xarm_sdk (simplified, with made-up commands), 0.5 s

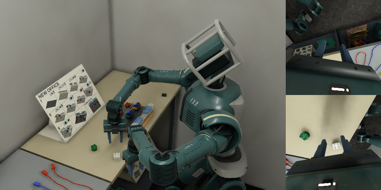R 475 -81 71, 0 -1 -100, -99 -11 0, 46. L 366 161 107, 0 0 -100, 81 58 0, 46. Base. Camera 350 1147 1103, -1 -85 -52, -100 1 1
right.set_servo_cartesian([474.5, -81.2, 71.3, 179.8, -0.6, -83.8])
right.set_gripper_position(359)
left.set_servo_cartesian([365.7, 161.5, 107.2, 179.8, 0.1, 125.6])
left.set_gripper_position(356)
base.move(0.0, 0.0, 0.0)

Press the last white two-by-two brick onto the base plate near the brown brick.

right.set_servo_cartesian([467.8, -27.9, 49.1, 180.2, -0.3, -81.8])
left.set_servo_cartesian([365.7, 161.5, 107.1, 179.8, 0.1, 125.6])
base.move(0.0, -0.1, 0.0)
